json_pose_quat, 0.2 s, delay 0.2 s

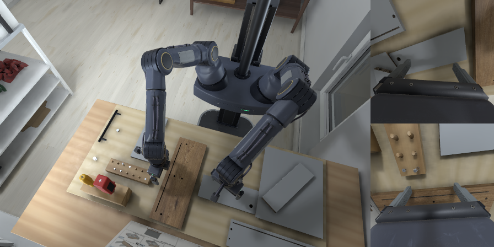R 601 -240 53, 0 0 -100, -100 2 0, 110. L 599 46 87, -3 8 -100, -41 -91 -6, 110. Base. Camera 860 -32 988, -48 -17 -86, -30 95 -2
{"right": {"position": [0.601, -0.240, 0.053], "rotation": [0.001, -0.700, 0.714, 0.000], "gripper": 0.110}, "left": {"position": [0.599, 0.046, 0.087], "rotation": [0.037, -0.977, 0.210, 0.023], "gripper": 0.110}, "base": [0.000, 0.000, 0.000]}

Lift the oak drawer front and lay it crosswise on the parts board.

{"right": {"rotation": [0.002, -0.699, 0.715, 0.000]}, "left": {"position": [0.603, 0.014, 0.085], "rotation": [0.027, -0.933, 0.359, 0.019]}}
